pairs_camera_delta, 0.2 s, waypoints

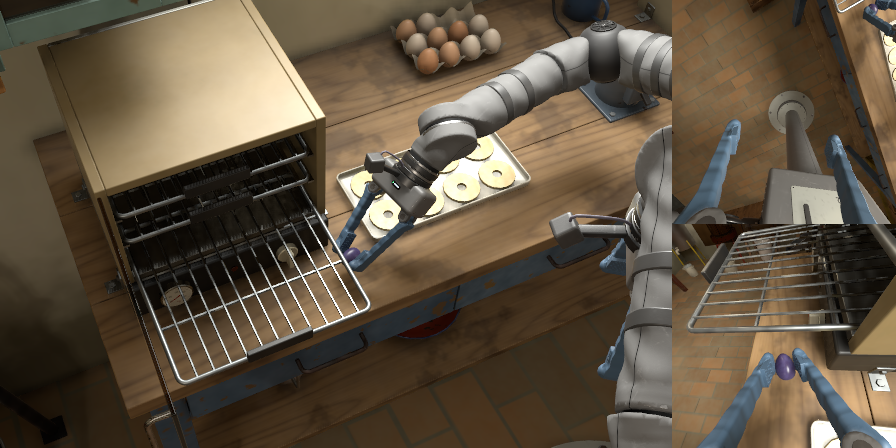R 24 49 1366, -59 76 26, -59 -63 51, 26. L 312 103 942, -1 60 80, 20 -78 59, 124. Camera 1173, 1 -60 -80

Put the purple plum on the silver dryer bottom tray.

R: position x=+9 y=-4 z=-2 rotation rx=+0.5 ry=+1.6 rz=-0.2 grip=-2 | L: position x=+0 y=+0 z=+0
